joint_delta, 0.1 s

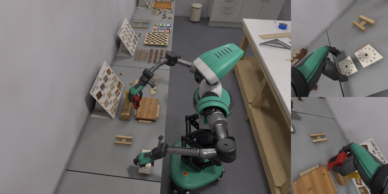R joints 104 21 -85 89 77 -67 34, 542 63 1082, 0 -1 -100, 81 59 -1, 36, tips 18 21 124, 21 72 125, 5 72 126, -12 69 121, -28 68 109. L joints 60 106 -69 113 85 -38 14, 424 476 944, 0 0 -100, -100 0 0, 84, tips 15 3 125, 24 -96 125, 6 -96 125, -10 -40 66, -21 -39 60. Torso joints 268. Base. Camera 334 1166 2155, 9 -73 -68, -99 -13 1

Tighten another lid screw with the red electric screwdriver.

R502501503500504498495485t502537486i499478494m500488497r500495499l500500500 L500501500501500501500499t500500500i500500500m500500500r500499499l500500500 B500500500
